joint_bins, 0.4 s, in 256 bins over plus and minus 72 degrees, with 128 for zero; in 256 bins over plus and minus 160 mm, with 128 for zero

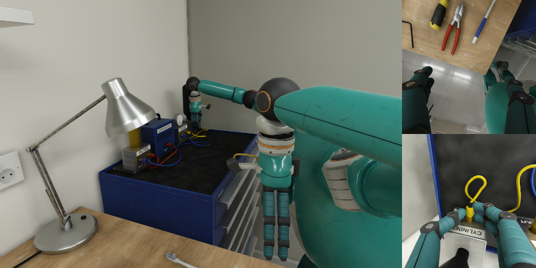R joints 80 86 -42 70 75 -108 -78, 500 -580 59, -5 -24 -97, 19 95 -25, 12, tips 0 -14 145, 12 15 147, -12 15 147. L joints 87 120 -32 144 -47 93 -35, 236 301 113, 0 0 -100, 0 -100 0, 126, tips 0 75 145, 12 -74 147, -12 -74 147. Torso joints 435. Base. Camera 309 719 418, 13 -95 -30, -99 -13 -2

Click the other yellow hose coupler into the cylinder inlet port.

127 136 132 138 137 127 133 83 128 118 128 128 139 127 128 140 127 128 128 128 128 128 128 128 255 128 128 128 128 128 128 128 128 128 128 128 128 128
